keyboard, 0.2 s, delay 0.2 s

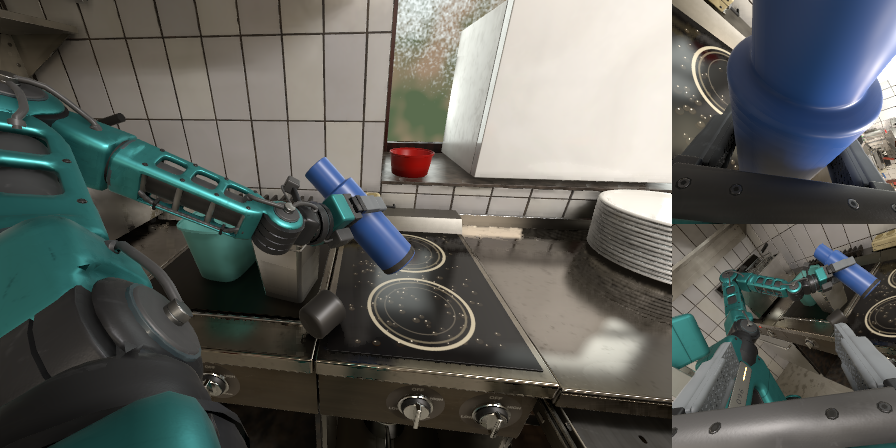R 256 12 -3, -70 19 69, 70 40 60, 94. L 54 219 493, 66 23 72, 61 -71 -34, 78. Camera 429, 0 43 90, 100 0 0

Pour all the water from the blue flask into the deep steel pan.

L> s1 l1 x18
